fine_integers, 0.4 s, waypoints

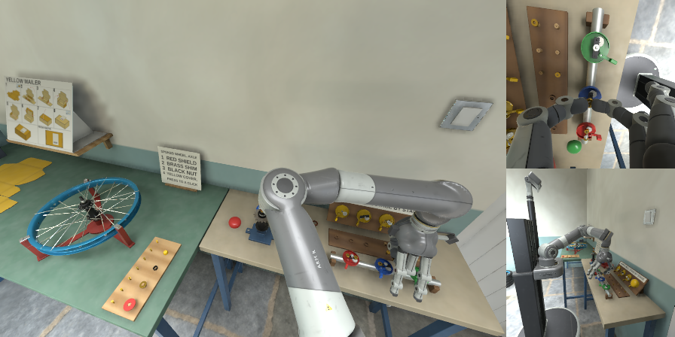R 445 -201 96, -4 -1 -100, -100 1 4, 4, tips 0 -16 158, 30 102 173, 0 11 160, -30 101 173. Base. Camera 24 176 734, 76 17 -62, 22 -98 0
44493,-20138,9558,21803,-22116,-388,394,0,-1598,15833,3034,10165,17326,0,1126,16017,-3034,10131,17331,0,0,0

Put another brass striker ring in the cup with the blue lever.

44108,-19854,8154,21362,-22572,-591,0,0,-1289,15646,3034,10060,17379,0,656,15767,-3034,10052,17313,-3,0,1
